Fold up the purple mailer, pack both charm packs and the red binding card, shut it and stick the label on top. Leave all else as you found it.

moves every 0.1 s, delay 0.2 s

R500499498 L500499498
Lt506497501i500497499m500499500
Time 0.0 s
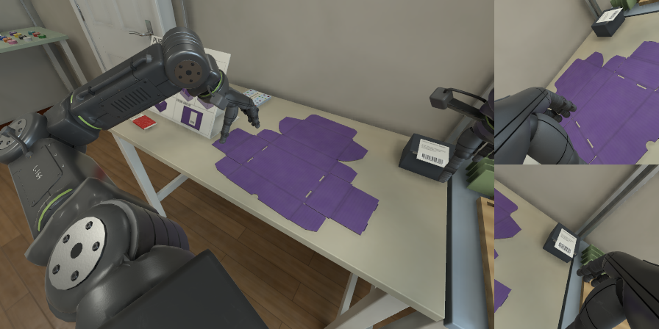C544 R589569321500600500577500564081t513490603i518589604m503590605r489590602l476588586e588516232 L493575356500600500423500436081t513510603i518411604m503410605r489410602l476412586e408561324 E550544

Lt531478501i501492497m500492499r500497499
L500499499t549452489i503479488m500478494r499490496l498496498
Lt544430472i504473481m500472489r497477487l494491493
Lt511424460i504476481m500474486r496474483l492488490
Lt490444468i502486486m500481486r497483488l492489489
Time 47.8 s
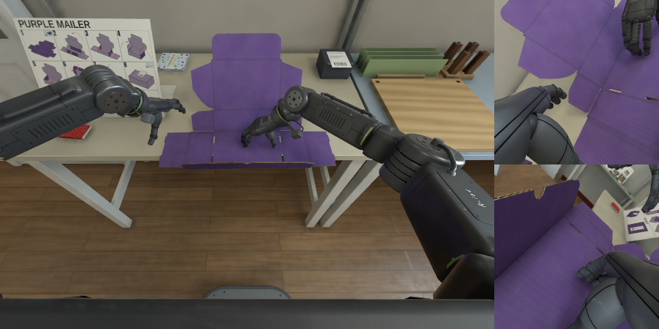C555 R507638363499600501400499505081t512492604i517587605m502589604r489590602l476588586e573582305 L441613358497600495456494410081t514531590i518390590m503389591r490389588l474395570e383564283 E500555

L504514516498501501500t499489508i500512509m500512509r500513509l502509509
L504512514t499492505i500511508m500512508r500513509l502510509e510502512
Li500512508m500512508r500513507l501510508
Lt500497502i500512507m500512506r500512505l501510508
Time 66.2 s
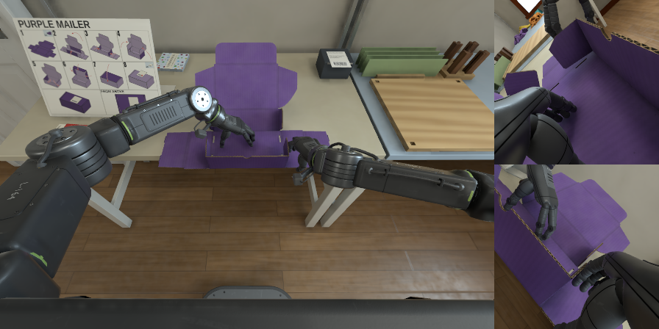C555 R527629343493596527476472593050t513508605i517570605m503571605r489571602l477573592e606580282 L488638364501600501400501491081t513508604i518412605m503412604r490410602l476412586e420579307 E500555

R475510485505502501500
R479511483504503501500
R482511482502504501500
R488509486501504500500i501499501
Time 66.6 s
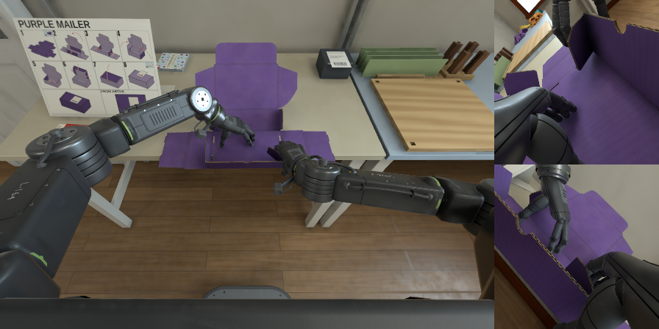C555 R519631339492594532478467592051t513508605i517572605m503571605r489571602l477573592e600588284 L488638364501600501400501491081t513508604i518412605m503412604r490410602l476412586e421579307 E500555

R494505492500503500500
hold
Ri501498500
hold
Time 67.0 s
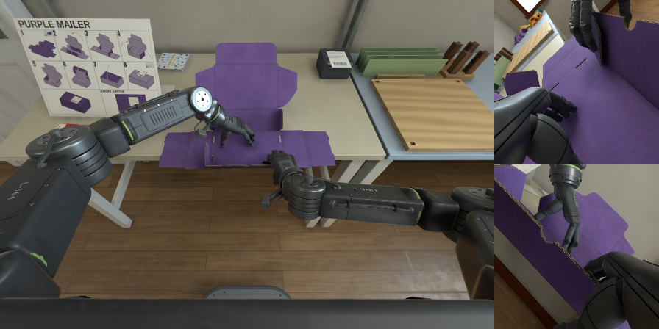C555 R516634335493594534482466592051t513508605i518573606m503571605r489571602l477573592e597592284 L488638364501600501400501491081t513508604i518412605m503412604r490410602l476412586e421579307 E500555

Ri500498499
Ri500498499
hold
hold
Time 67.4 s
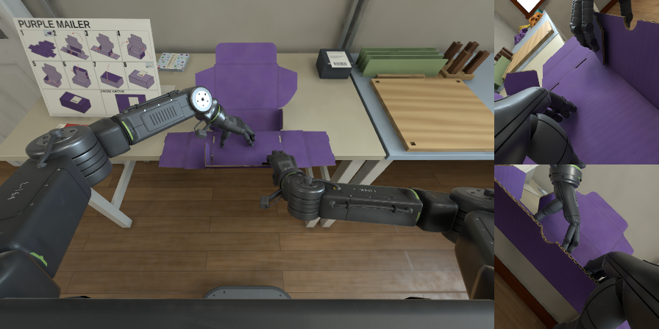C555 R516634335493594533483466592051t513508605i518571605m503571605r489571602l477573592e597592284 L488638364501600501400501491081t513508604i518412605m503412604r490410602l476412586e421579307 E500555

hold
hold
R499500499
Ri499499501
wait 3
R505496507500497500500e506490502
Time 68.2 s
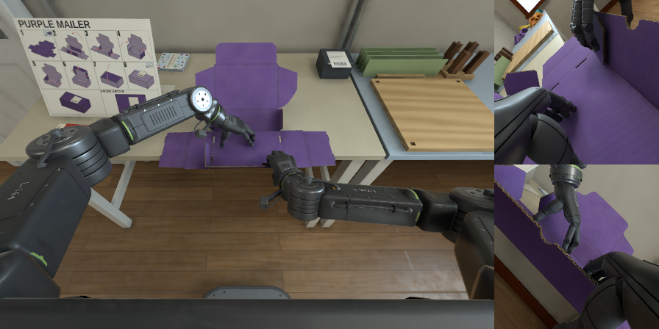C555 R515634335493594533482466592051t513508605i517571606m503571605r489571602l477573592e597592284 L488638364501600501400501491081t513508604i518412605m503412604r490410602l476412586e421579307 E500555

R511491514499495500500
R520488519498495499500
R526488519495496499500i500499499
R534489516494497498500
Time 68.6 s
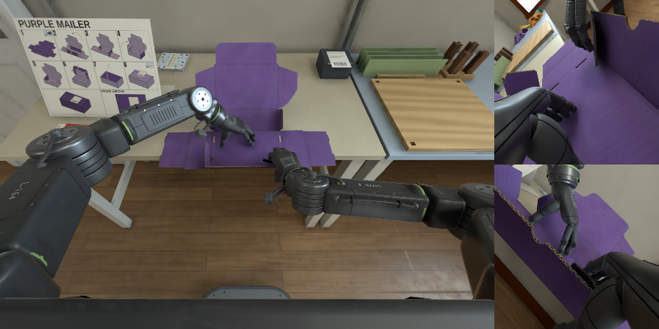C555 R518632339492594532478467592050t513508605i517570606m503571605r489571602l477573592e600587284 L488638364501600501400501491081t513508604i518412605m503412604r490410602l476412586e421579307 E500555

R538488512493497498500t500496500i500504500m500504501r500504500l500501500
R532479506495498499500t500491500i500511500m500510500r500509500l500506499
R520469507495500502500t500486499i500516500m500514500r500512500l500510497e514472496
R504466531486508513500t500483498i500514499m500517499r500514499l500511495
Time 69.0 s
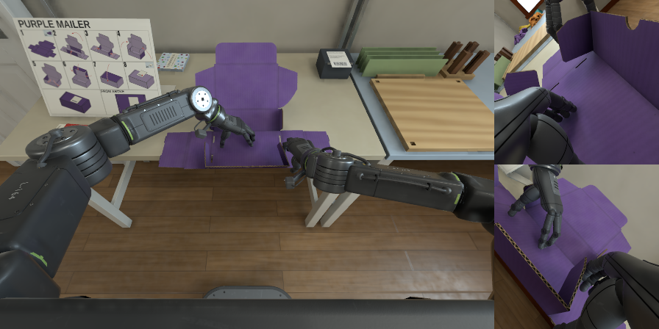C555 R530627343493597525474474593057t513504605i517574606m503575606r489575602l477575591e608578280 L488638364501600501400501491081t513508604i518412605m503412604r490410602l476412586e421579307 E500555

R492469559475515524500t500482494i500517494m500517495r500516496l500515491
R485474573470519532500t501482492i500513493m500515494r500517494l499517488
R484478568471520533500t501483489i500519488m500517489r500519489l498518486
R486483554476518530500t498486489i500516488m500516489r500517488l497516485
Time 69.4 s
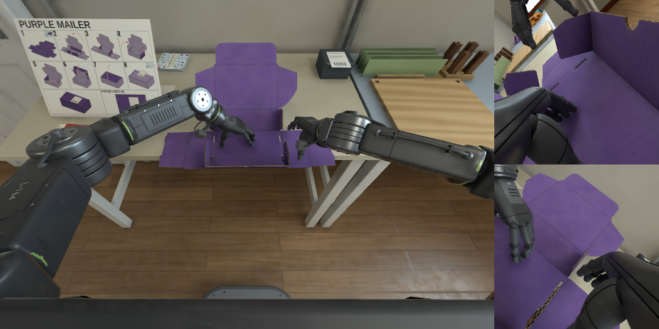C555 R529617358474596504491493599081t513483600i517594601m503595602r489594599l477590584e604572288 L488638364501600501400501491081t513508604i518412605m503412604r490410602l476412586e421579307 E500555

R488489541480516526500m500511492
R490493530485512521500
R492497521488510517500t501498498
R494499513492507511500m500501499
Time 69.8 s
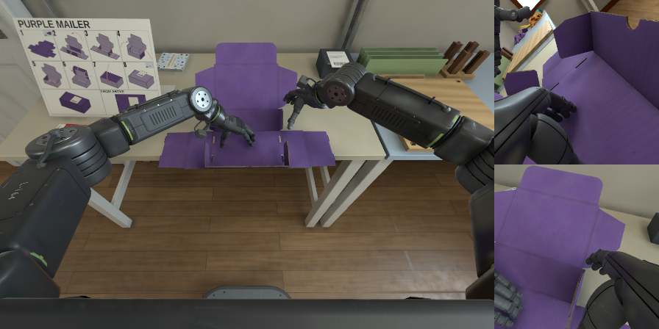C555 R524611373443581488508520598081t511469590i517609590m503610592r489610588l474605570e595572297 L488638364501600501400501491081t513508604i518412605m504412604r490410602l476412586e421579307 E500555

R496502507496505507500
R498508497e501503498
R499514490502501501500e507505493
R500513489e507504493
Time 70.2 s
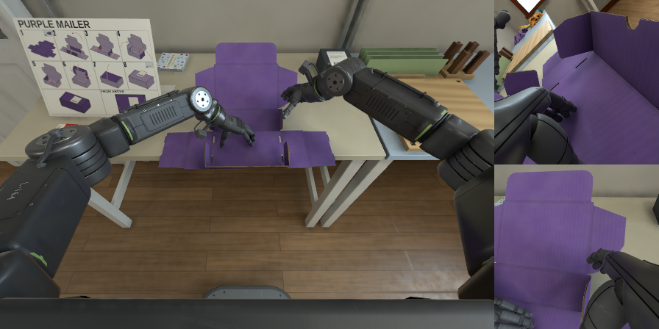C555 R522612376434574486512528595081t512469589i517610590m503611591r489611587l474606569e592574298 L488638364501600501400501491081t513508604i518412605m504412604r490410602l476412586e421579307 E500555

hold
hold
hold
hold
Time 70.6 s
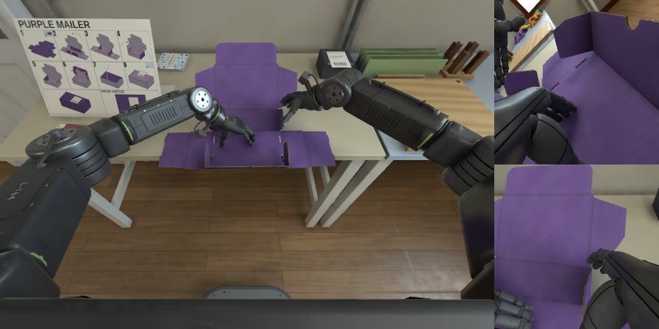C555 R522615374434574488512526596081t512469589i517610590m503611591r489611587l474606569e594575296 L488638364501600501400501491081t513508604i518412605m503412604r490410602l476412586e421579307 E500555

R498507502497500500500
R496512503495500501500
R496514500494499501500
R497511494
R499506487501500499500
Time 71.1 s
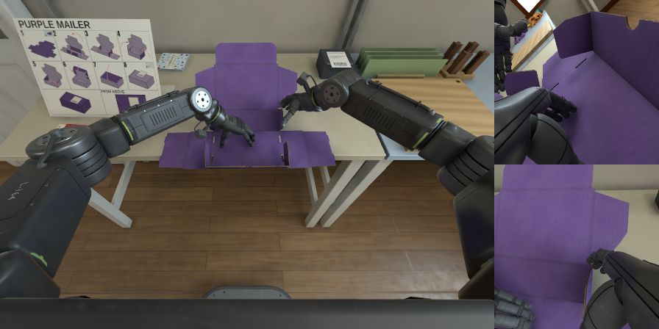C555 R521618374433573484511531594081t512469589i517610590m503611591r489611587l474606569e592576297 L488638364501600501400501491081t513508604i518412605m503412604r490410602l476412586e421579307 E500555

R499503482505500499500
R498501480507500499500
R498502479507500499500
R498503480506500499500
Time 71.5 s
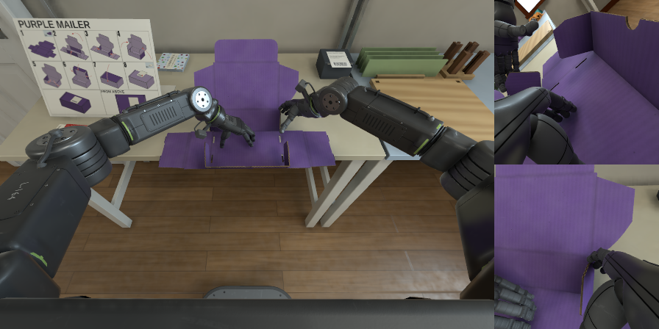C555 R521619370434574487512527596081t512469589i518611589m503611590r489611587l474606569e596577294 L488638364501600501400501491081t513508604i518412605m503412604r490410602l476412586e421579307 E500555

R498503480505500500500i499498502
R498504481504500500500i498498502
R498505481i498497503
R498506481501500500500
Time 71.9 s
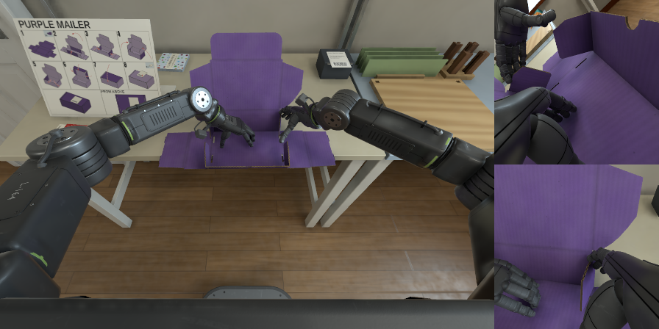C555 R520620363434575493512519597081t512469589i519612588m503611590r489611587l474606569e600578290 L488638364501600501400501491081t513508604i518412605m503412604r490410602l476412586e421579307 E500555

R498506482i497497503
R497508486
R496509490i497497502e501501499
R495509494497499500500i496497501m501499501
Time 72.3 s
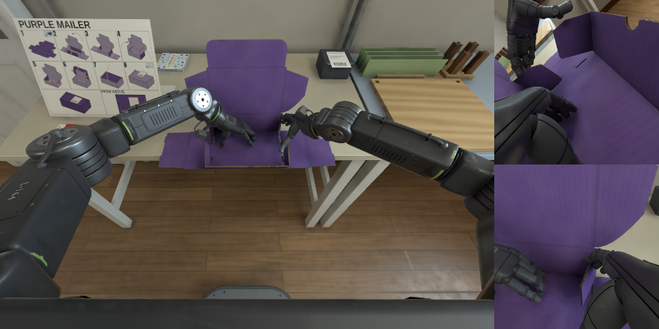C555 R520622357435575495512517598081t512469589i519610590m503611590r489611587l474606569e602580287 L488638364501600501400501491081t513508604i518412605m503412604r490410602l476412586e421579307 E500555

R496508498
R497506499496499500500
Ri494497502m503497502
R498504499497500501500
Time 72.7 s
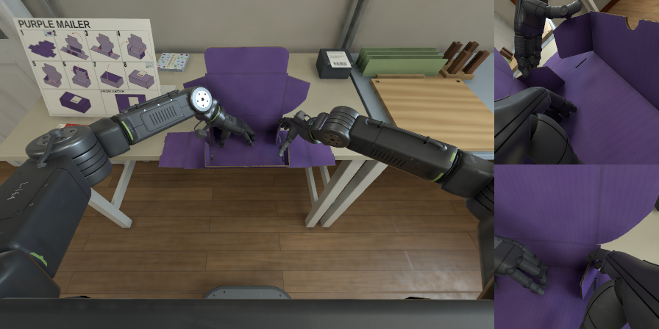C555 R519623356435576494512518598081t512469589i521611589m502612590r489611587l474606569e602579287 L488638364501600501400501491081t512508604i517412605m503412604r490410602l476412586e421579307 E500555

Ri492496502m504497502
Rm504496503
Ri491496502 L499505499t500502500
Rm505496503 L498497500t500503500i500499500m500498501r500500499l500499499
Ri490496502 L497484500499501501500t500504499i500497499m500497501r500498499l500498499
